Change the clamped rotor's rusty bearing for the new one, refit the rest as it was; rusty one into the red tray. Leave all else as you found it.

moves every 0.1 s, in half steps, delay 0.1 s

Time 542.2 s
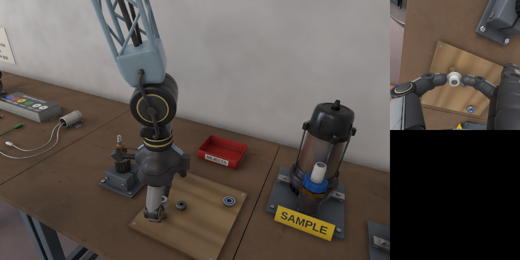C529 R480614361501600505515495599029t500471658i530613667m500524660r470611668e443436348

R501532499
R500524500
R500516500
R500512500
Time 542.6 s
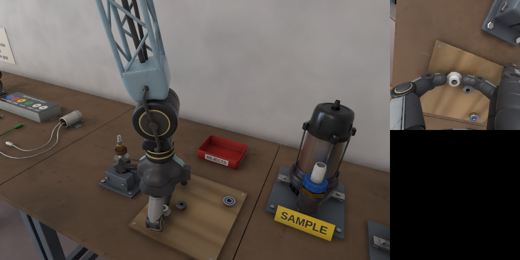C529 R481620361501600505515495599029t500471658i530613667m500524660r470611668e448440348

R499508499
R499506499
hold
hold
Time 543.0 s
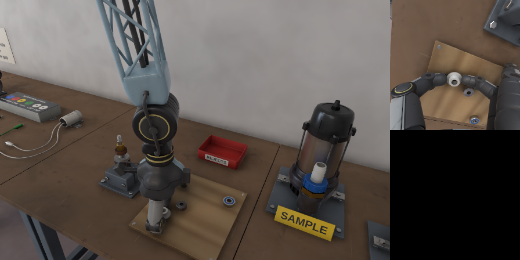C529 R481621361501600505515495599029t500471658i530613667m500524660r470611668e449441348

R500500500
hold
Ri500503498m500498499
Rt500501500i500501499m500499500
R500500500500498500500t500499500i500499500m500501500
Ri500499501
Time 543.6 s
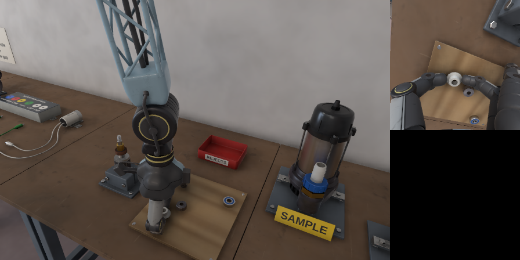C529 R481621361501600505514495599030t500471658i530613666m500524660r470611668e449441348

Rt500498500i500498502m500501500
Ri500497502m500501500
R500498500t500496500i500499500m500503500
R500492500t500495500i500506496m500506500r500504497
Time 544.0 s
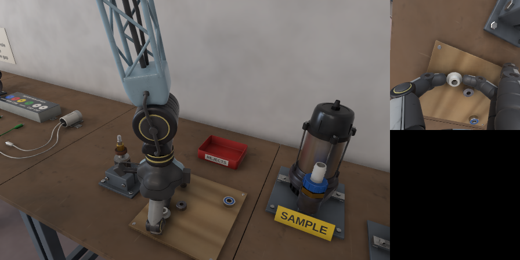C529 R481621361501600505514495599034t500469658i530608670m500526660r470611668e449441348

R500484500t500497500i500512491r500509494
R500474500i500509493r500511492
R499460501500498500500i500505496r500508493
R497436503500492500500i500505496r500504496e439456506
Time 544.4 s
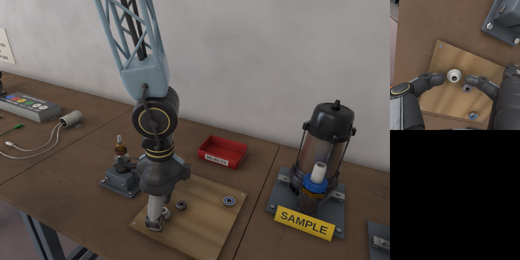C529 R481615361501600505513495599042t500466657i530615665m500531660r470621660e444437347

R494414506499482501500i500506495r500505496e419446500
R488400516499474501500r500505496
R481398520500468500500i500505496
R471400530500462500500
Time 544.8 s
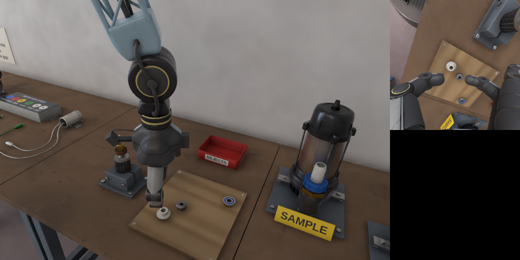C529 R478595364500600506495494600042t500466658i530619662m500531660r470623658e425424344

R463406539499456501500i500505496
R452416551499454501500i500505496r500501499
R443426559499454501500
R435444568499456501500
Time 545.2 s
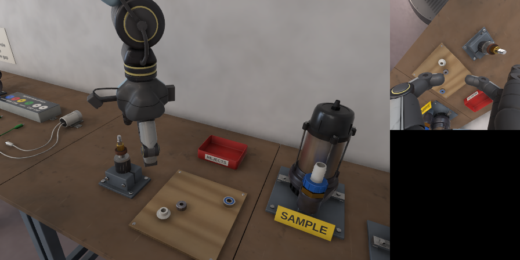C529 R468576374499600505463495593042t500466658i530623658m500531660r470625657e407415337

R429466576500458500500i500502498
R428496575500462500500
R432522568500466503500
R452550551500474503500
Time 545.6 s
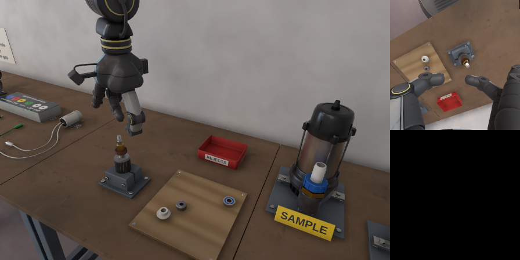C529 R453574389497600503438496578042t500466658i530623659m500531660r470625657e401414340

R474570530501484501500
R489570512501492501500
R497560503
R500544500
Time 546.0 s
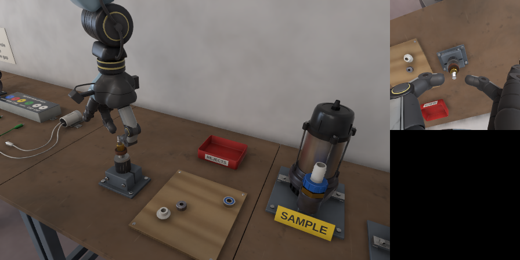C529 R449588393496600503432496573042t500466658i530623659m500531660r470625657e410420350

R500532500
R499520499
R500512500
hold
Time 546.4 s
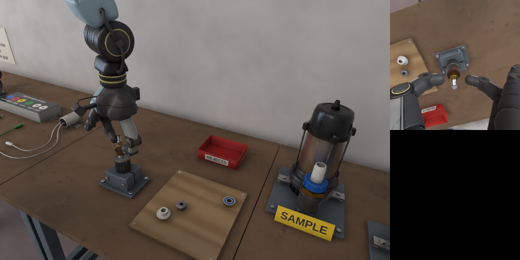C529 R449593393496600503432495573042t500466658i530623659m500531660r470625657e414422353

hold
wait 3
Rt500505501i500502498m500496500
Rt500506501m500495500
Rt500506500m500495500
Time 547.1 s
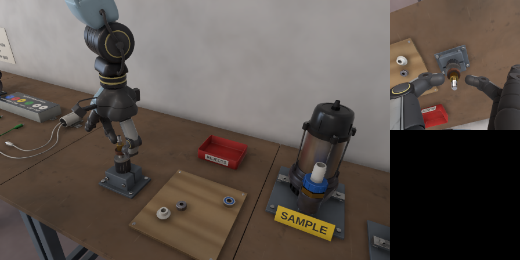C529 R449594394496600503432495573038t500468658i530622659m500530660r470625657e414422353

Rm500495500
Rt500503500m500495500
Rm500495500
Rt500503500m500495500
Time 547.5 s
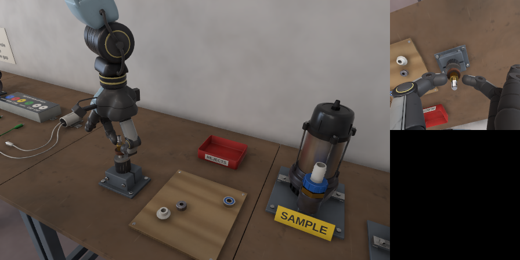C529 R449594394496600503432495573027t500473658i530622659m500523660r470625657e414422353

Rt500504500m500495500
Rm500495500
Rt500504499m500495500
Rt500504499m500495500
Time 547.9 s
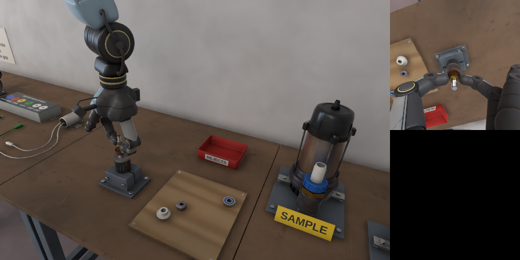C529 R449594394496600503432495573018t500476659i530622659m500517660r470625657e414422353

Rt500501500m500498500
Rt500501499i500501499m500498498r500497502
Ri500499501r500495504
Rt500502498i500498502m500496498r500493506
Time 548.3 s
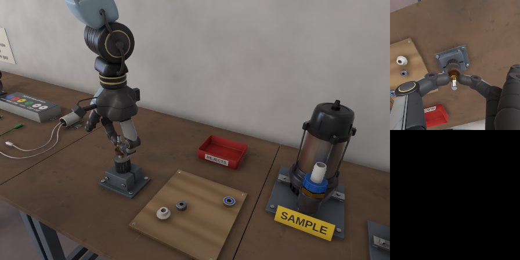C529 R449594394496600503432495573016t500477658i530621660m500516660r470623658e414422353

R501496499t500502499i500498502r500494505
R501488499r500493505
R500480500
R499472499
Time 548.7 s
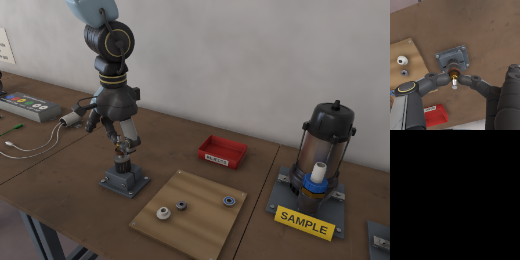C529 R449592393496600503432495573015t500478658i530618663m500516660r470615665e413421351

R500462500e468482481
R501456499i500499500r500499501
R501454499
R515452495
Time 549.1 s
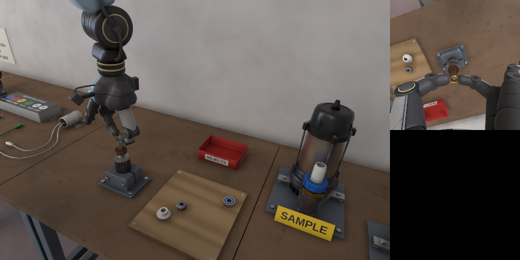C529 R449584393496600503432495573015t500477658i530615665m500516660r470613666e406417346

R539448488
R567458479
R589478471
R600500468501500499500
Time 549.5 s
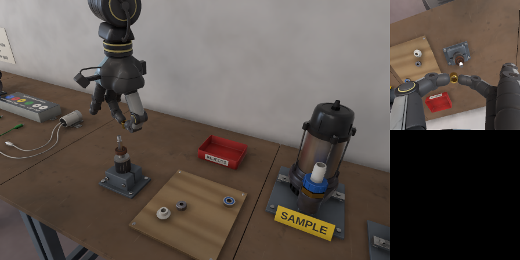C529 R459574390497600504432495573015t500477658i530611668m500516660r470612667e407416341

R603516468503500494500
R598528467505500491500
R596542470507500487500
R587556470507500487500
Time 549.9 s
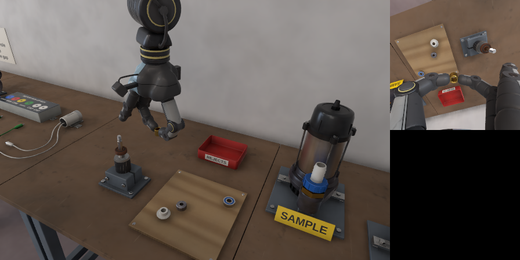C529 R481578383500600506432495573015t500477658i530611668m500516660r470612667e420421341

R579566476503500491500
R567578479499500499500
R555590483494500506500e590564533
R537590488493500510500e581566536
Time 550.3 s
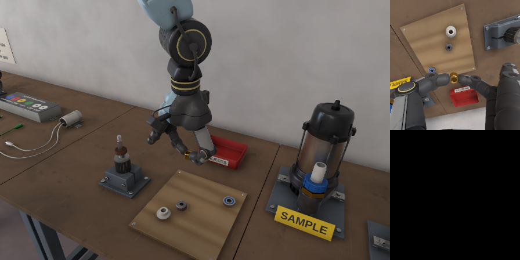C529 R498593377503600507431497573015t500477658i530611668m500516660r470612667e438432346

R520578494495500509500e566558530
R510560496e544542520
R503540497499500501500
R500524500
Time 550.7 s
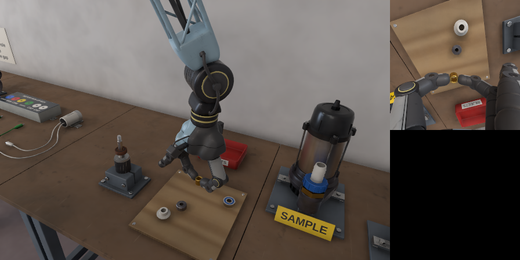C529 R502609376497600504432495573015t500477658i530611668m500516660r470612667e449442350

R499514501
R500508500
hold
R500500500
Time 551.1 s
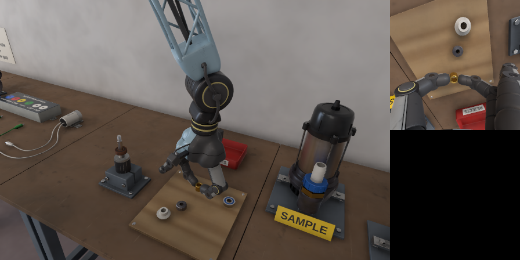C529 R502612376496600503432495573015t500477658i530611668m500516660r470612667e450443351

hold
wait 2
R499508501
R497520503
R499530504
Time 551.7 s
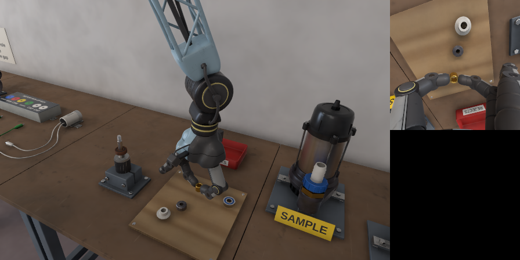C529 R502613376497600503432495573015t500477658i530611668m500516660r470612667e452445352

R500530503
R500526500
R500518500
R499512499
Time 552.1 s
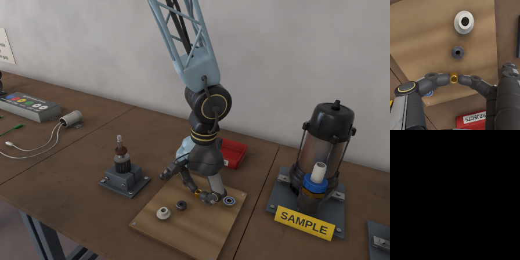C529 R502619376497600503432495573015t500477658i530611668m500516660r470612667e455448353

R497508500
hold
R500500500
hold
